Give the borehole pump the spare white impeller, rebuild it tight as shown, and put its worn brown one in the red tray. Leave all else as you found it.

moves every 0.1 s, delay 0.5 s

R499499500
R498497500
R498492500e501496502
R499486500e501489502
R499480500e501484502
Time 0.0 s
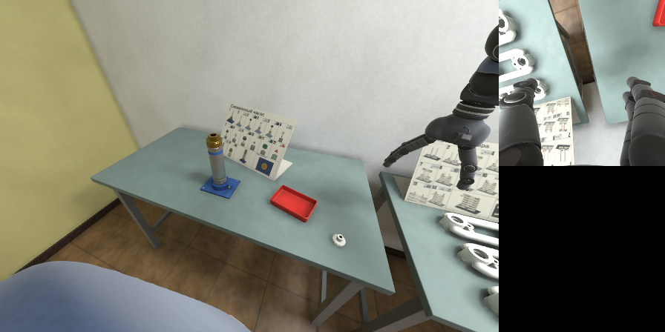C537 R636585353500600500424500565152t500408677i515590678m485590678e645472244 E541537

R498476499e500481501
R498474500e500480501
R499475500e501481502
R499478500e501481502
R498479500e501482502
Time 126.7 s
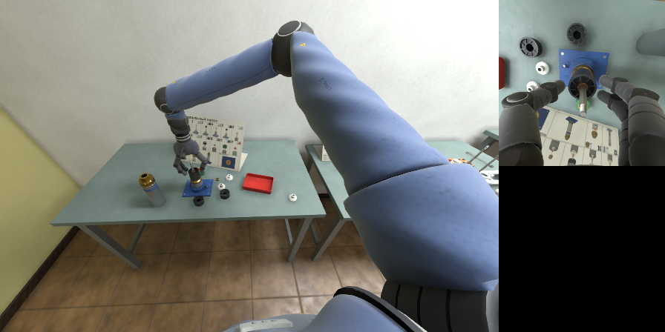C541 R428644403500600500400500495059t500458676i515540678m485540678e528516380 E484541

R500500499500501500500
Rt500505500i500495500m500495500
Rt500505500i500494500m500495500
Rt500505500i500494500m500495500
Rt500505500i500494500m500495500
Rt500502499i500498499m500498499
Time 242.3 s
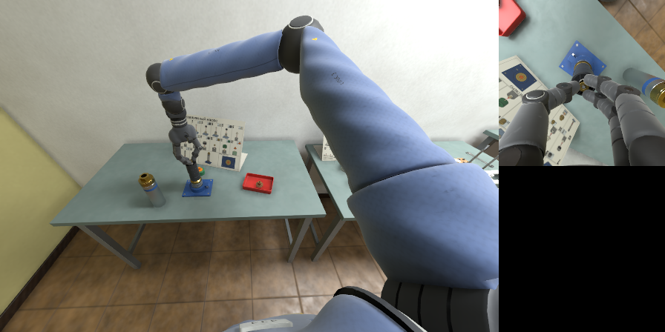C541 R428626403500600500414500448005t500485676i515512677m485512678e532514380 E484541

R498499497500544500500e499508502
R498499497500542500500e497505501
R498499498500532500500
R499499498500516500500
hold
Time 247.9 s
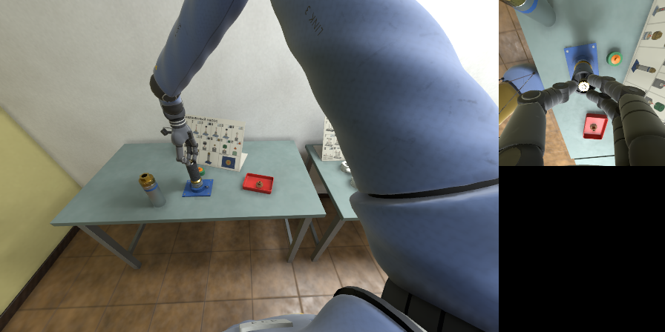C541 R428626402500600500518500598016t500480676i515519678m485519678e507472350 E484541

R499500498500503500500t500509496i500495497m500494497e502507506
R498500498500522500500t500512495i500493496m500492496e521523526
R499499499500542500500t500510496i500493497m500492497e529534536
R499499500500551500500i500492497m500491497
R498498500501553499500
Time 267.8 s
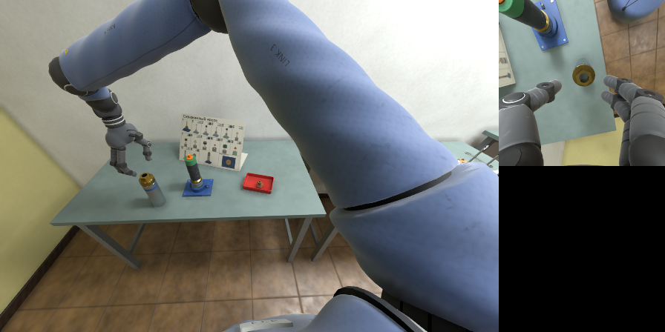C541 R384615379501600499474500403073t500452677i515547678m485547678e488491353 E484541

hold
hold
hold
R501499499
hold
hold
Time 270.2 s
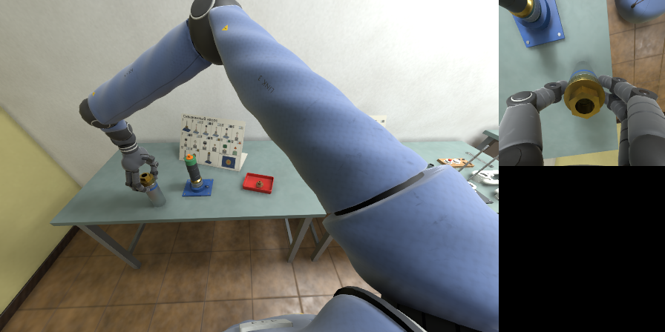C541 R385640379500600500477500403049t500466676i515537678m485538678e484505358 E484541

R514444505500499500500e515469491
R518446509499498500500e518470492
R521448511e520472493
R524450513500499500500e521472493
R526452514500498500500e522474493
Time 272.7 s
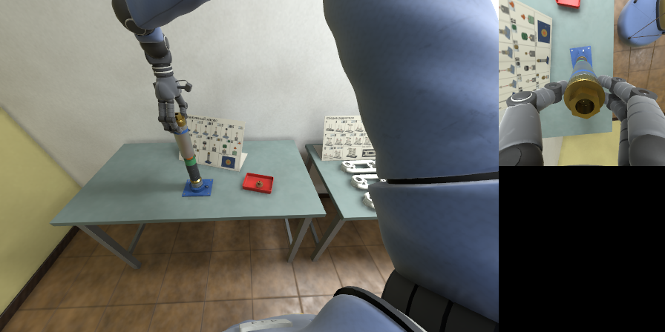C541 R428581403500600500486500401049t500466676i515536678m485538678e526465351 E484541

hold
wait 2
R500499498499500500500
R501501498
R500503499
R499502499
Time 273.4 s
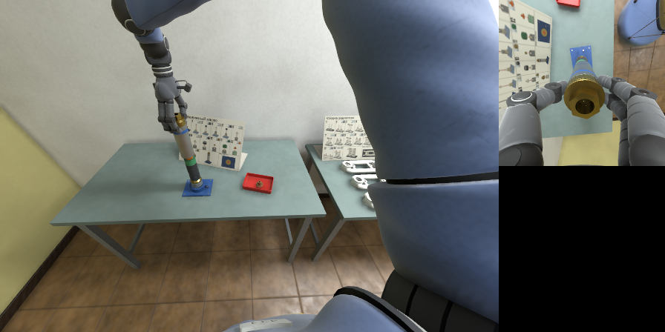C541 R428581403500600500486500401049t500466676i515536678m485538678e526465351 E484541

R499502498
R500502498
R500503498
R500502499
R499502499
R499502498
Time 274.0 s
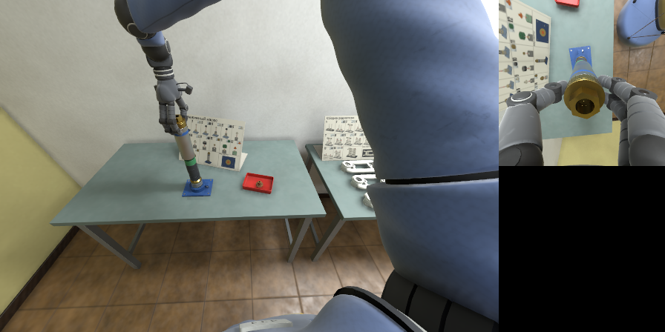C541 R428583403500600499486499401049t500466676i515536678m485538678e526467352 E484541

R499502498
R500504498
R499497499
hold
hold
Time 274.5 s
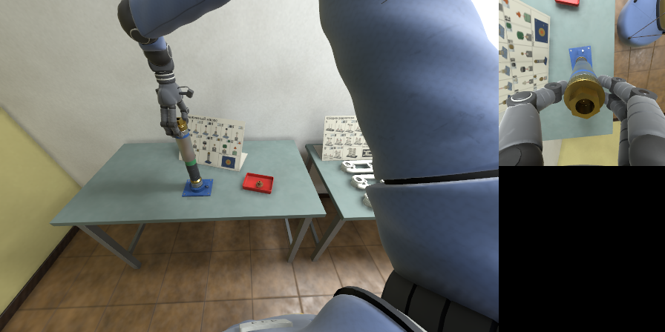C541 R428586403500600499486499401049t500466676i515536678m485538678e526468354 E484541

hold
hold
R500497498
hold
hold
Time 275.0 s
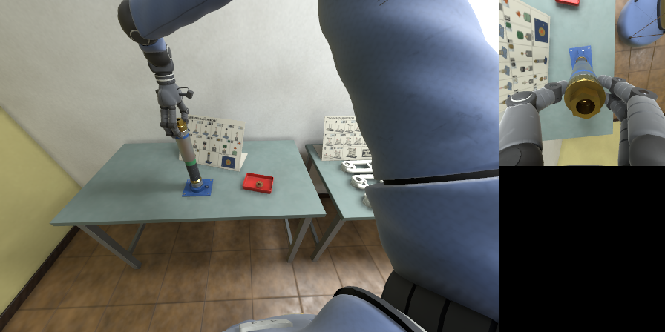C541 R428587404500600499486499401048t500466675i515537678m485538678e526469354 E484541

R499498498
R499499498
hold
R500499499
R500500499
R499499498
R499498498
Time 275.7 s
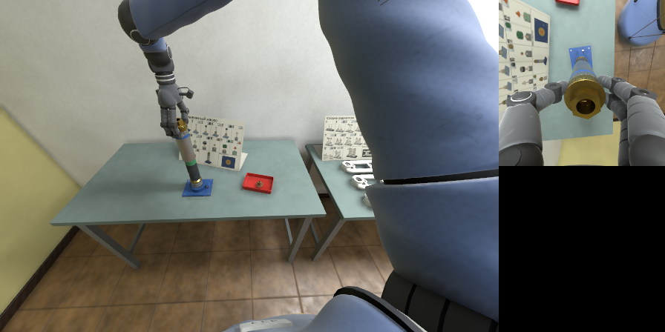C541 R428587403500600499486499401048t500466675i515537678m485538678e526469354 E484541

R500498498
R499497498
R498496498
R498497498
R498496499
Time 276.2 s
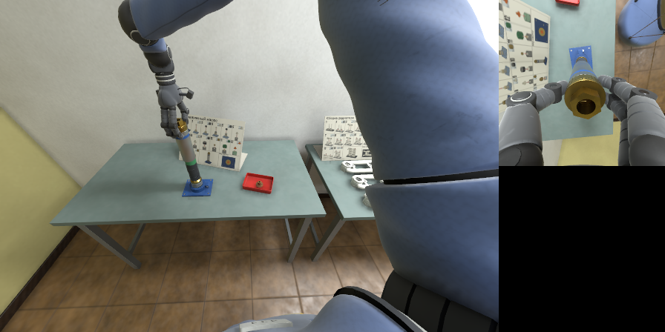C541 R428587403500600500486500401048t500466675i515537678m485538678e526469354 E484541

R499496500
R500497500
R500498499
R500499498t500531489m500471492
R500500498
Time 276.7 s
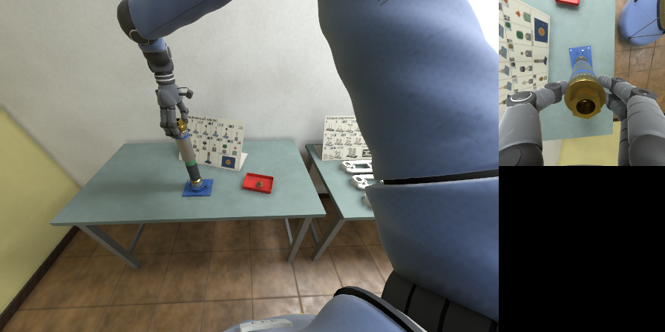C541 R428587403500600499486499401048t500466675i515537678m485538678e526469354 E484541

R499500499
R499500499
R499501499
R499501498
R499501498499500500500
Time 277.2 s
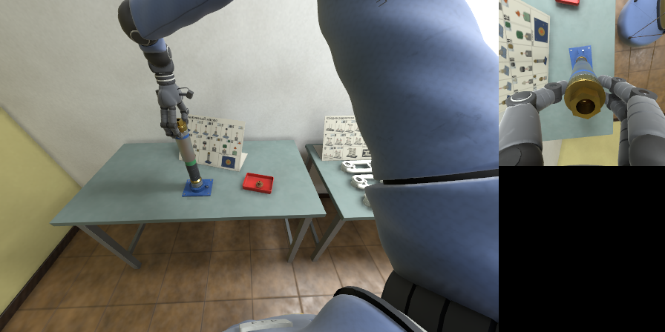C541 R428587403500600499486499401048t500466675i515537678m485538678e526469354 E484541

R499501498
R499502499499500500500
R499502499
R500502498
R500501498
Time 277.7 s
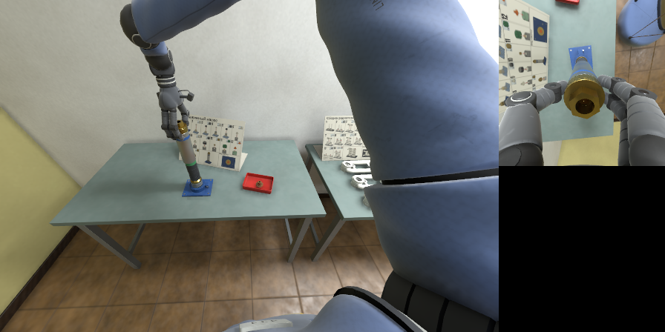C541 R428589404500600499486499401049t500466676i515536678m485537678e526470355 E484541

R499501498
R499501498500500500500
R499502498501500499500
R499502498
R499503498
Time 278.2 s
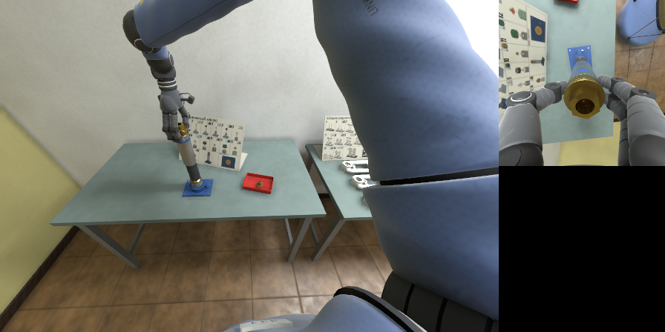C541 R428593403500600498486498401049t500466676i515536678m485537678e526472357 E484541

R500503499
R500503499500500500500
hold
R500503499501500499500
R500502499
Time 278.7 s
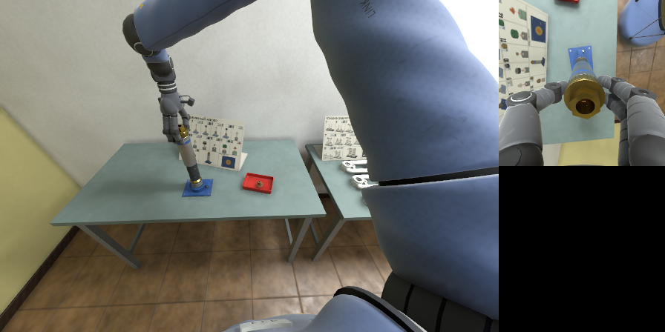C541 R428594404501600499486499401048t500466676i515536678m485537678e525473357 E484541

hold
R499497499500500500500
hold
hold
hold
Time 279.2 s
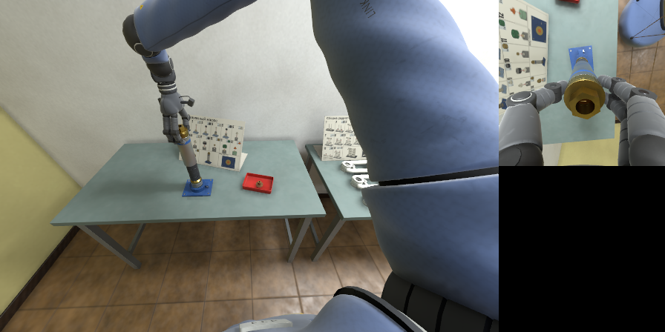C541 R427594404501600500486500401048t500466676i515536678m485537678e524473357 E484541

hold
hold
R500497498
R502499498499500501500
R502501498499500502500
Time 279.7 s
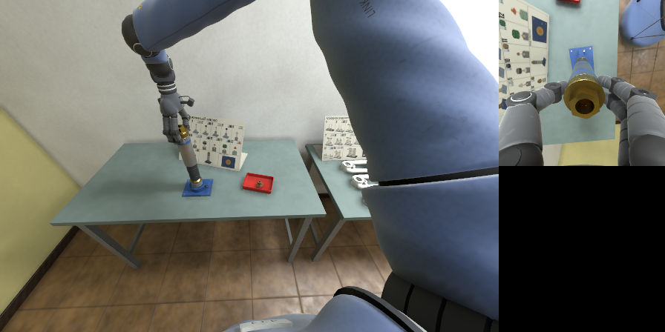C541 R428594403501600500486500401049t500466676i515536678m485537678e524472357 E484541

R501502499
R499502498
R498503498
R499502498
R500502498
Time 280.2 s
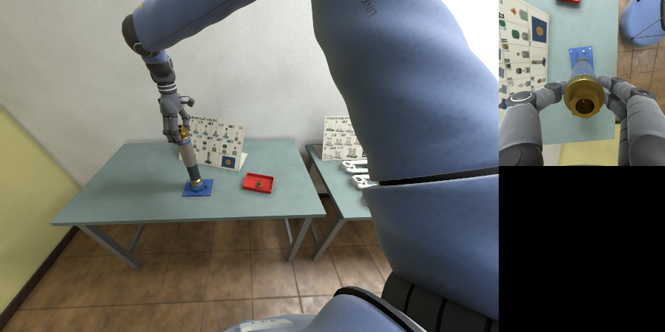C541 R428594403501600500486500401049t500466676i515536678m485537678e526473357 E484541

R500502498
R499502498
R499502499
R499502499
R499502498
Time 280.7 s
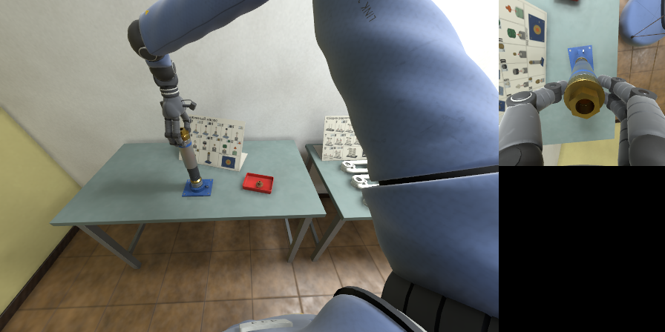C541 R428597403500600499486499401049t500466676i515536678m485537678e527474359 E484541

R500502498
R500502498
R499502498
R499503498
R499503499
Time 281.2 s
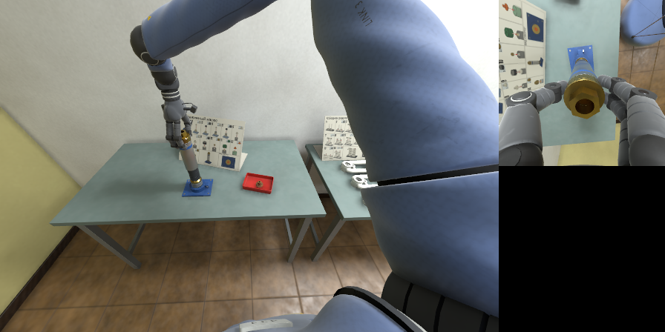C541 R428600403499600500486499401049t500466676i515536678m485537678e527476360 E484541

R500502499
R500501498
R499501498
R499502499
R499502499
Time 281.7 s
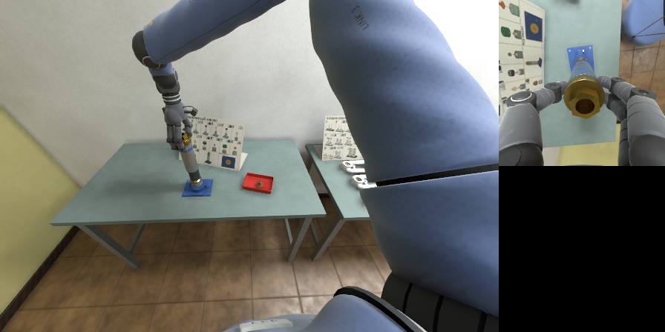C541 R428603403499600500486500401049t500466676i515536678m485537678e527478361 E484541

R499502498
R500503498
R499497499
hold
R499497499
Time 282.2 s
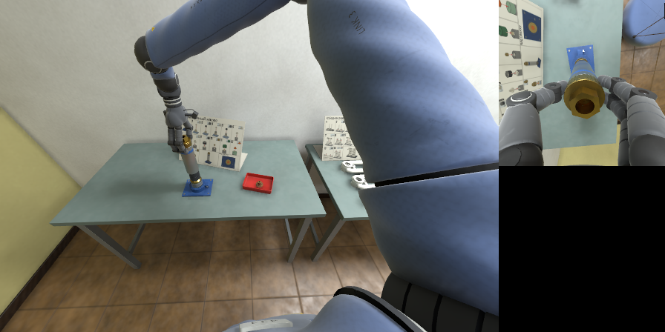C541 R428606403499600500486500401049t500466676i515536678m485537678e526479362 E484541

R500497498
hold
hold
hold
R500498499
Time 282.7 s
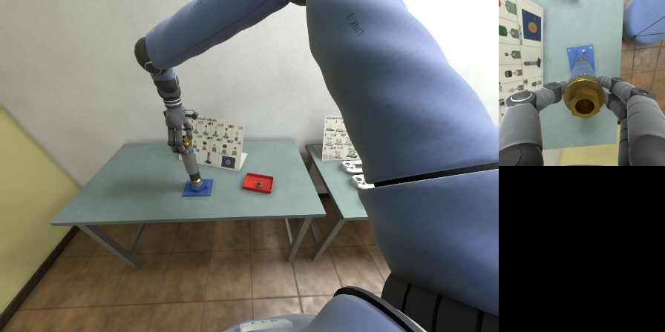C541 R428607403499600500486500401049t500466676i515536678m485537678e526480363 E484541

hold
R500500499
R499502499
R499504499
R499497499
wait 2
R500497498
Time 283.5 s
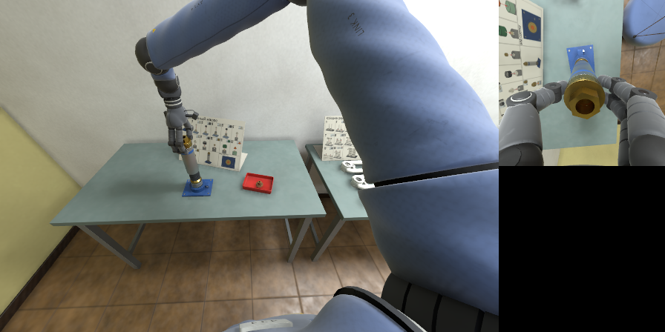C541 R428607403499600500486500401048t500466676i515536678m485537678e526480363 E484541

hold
hold
hold
R499496499
R500496500
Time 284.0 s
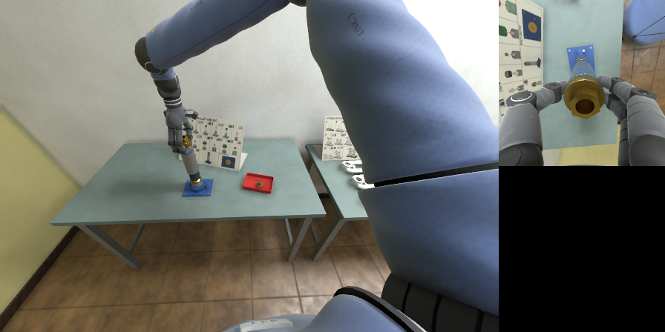C541 R428607403499600500486499401049t500466676i515536678m485537678e526480363 E484541

R500496500
R500496500
R499497499
R499499499
R499501498
R500501498
